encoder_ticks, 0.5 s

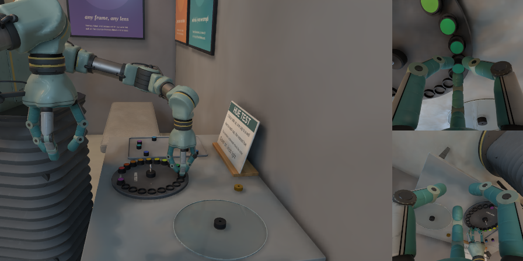R joints 96 67 -73 127 -125 135 85, 361 -321 254, 0 0 -100, -30 95 0, 39, tips 0 -28 147, 24 14 147, -24 14 147. L joints 76 14 -86 72 -136 105 68, 564 49 38, 0 0 -100, 75 67 0, 16, tips 0 16 146, 13 -7 146, -15 -8 145. Torso joints 257. Base. Camera 676 -838 491, -7 94 -33, 99 9 5
3139,2810,1214,3490,631,3579,3014,39,0,-28,147,24,14,147,-24,14,147,2918,2202,1071,2873,502,3242,2817,16,0,16,146,13,-7,146,-15,-8,145,257,0,0,2048

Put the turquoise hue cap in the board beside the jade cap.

3139,2810,1214,3490,631,3579,3014,40,0,-28,147,24,14,147,-24,14,147,2911,2200,1070,2867,499,3234,2818,1,0,14,145,9,-6,144,-11,-6,144,257,0,0,2048
